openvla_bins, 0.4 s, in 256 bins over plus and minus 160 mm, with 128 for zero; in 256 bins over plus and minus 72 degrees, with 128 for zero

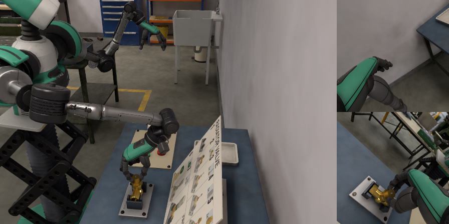R -102 207 934, 0 88 47, -100 2 -3, 15, tips 14 32 123, 24 62 125, 6 63 124, -10 43 56, -22 42 51. L -82 -329 1495, 0 88 48, -99 -5 10, 96, tips 15 12 123, 21 -106 124, 4 -106 125, -13 -107 122, -28 -104 102. Base. Camera 726, 0 -88 -48

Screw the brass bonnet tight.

128 128 128 128 201 167 0 129 128 129 128 128 128 128 127 128 128 128 128 128 128 128 128 128 128 128 128 128 255 128 128 128 128 128 128 128 128 128 128 128 128 128 128 128 128 128 128
